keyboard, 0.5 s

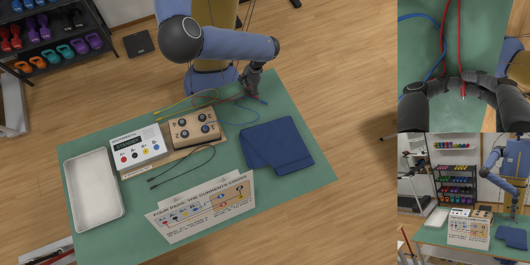R 239 1046 586, 0 100 0, -41 0 91, 0, tips 0 -14 157, 15 5 159, -15 14 159. Base. Camera 1047, -3 95 30, 100 3 0

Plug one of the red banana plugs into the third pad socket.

> r24 x1 thumb 0 -2 2 index 0 1 2 middle 0 1 1
